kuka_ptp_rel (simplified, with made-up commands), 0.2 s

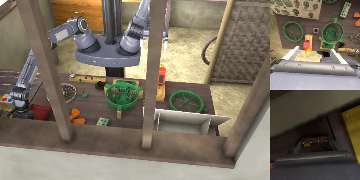R joints 15 76 -1 34 -23 50 12, 715 -363 25, 25 -8 -97, -30 -95 0, 95. L joints 3 6 1 87 -20 87 -1, 407 322 401, 0 0 -100, 0 -100 0, 110. Torso joints 575. Base. Camera 1465 325 1085, -73 -7 -68, -10 99 1

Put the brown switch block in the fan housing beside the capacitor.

R: PTP_REL {A1 -0.21, A2 -0.79, A3 -0.01, A4 0.47, A5 0.05, A6 0.35, A7 0.04}
R: GRIP(87.0)
